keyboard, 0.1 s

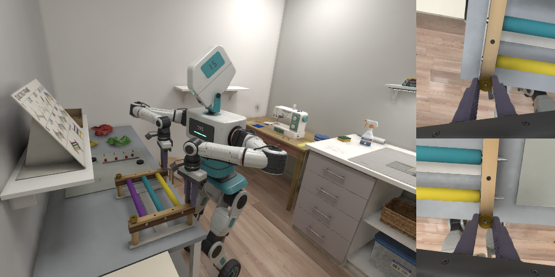R -207 578 1046, 1 100 0, -43 0 90, 27. L -37 577 750, 0 100 0, -74 0 68, 25. Base. Camera 709, 2 35 94, 100 -7 0

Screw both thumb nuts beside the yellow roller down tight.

R> z17 L> z19
